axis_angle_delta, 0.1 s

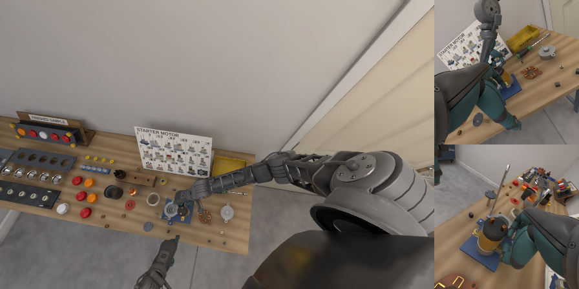R 390 -5 94, -10 12 -99, 77 63 0, 5, tips 18 33 105, 18 62 107, 6 44 74, -10 40 66. L 272 148 165, -1 -1 -100, -52 86 -1, 55, tips 15 4 124, 15 -89 123, 6 -43 74, -10 -40 66. Base. Camera 200 -46 1027, 28 -32 -90, -75 -66 0

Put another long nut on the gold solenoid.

right position: 0.2 0.0 4.8; rotation: 0.97 -0.19 0.14 0.1; gripper: 0.2; thumb: 0.0 0.3 0.0; index: 0.0 -0.2 0.0; middle: 0.0 -0.1 -0.1; ring: 0.0 0.0 -0.1
left position: -1.1 -1.6 -1.2; rotation: -0.15 0.09 0.98 5.9; gripper: 3.9; thumb: 0.0 -1.1 -0.6; index: 0.1 1.1 -1.5; middle: 0.0 0.0 0.0; ring: 0.0 0.0 0.0
base: 0.0 0.0 0.0
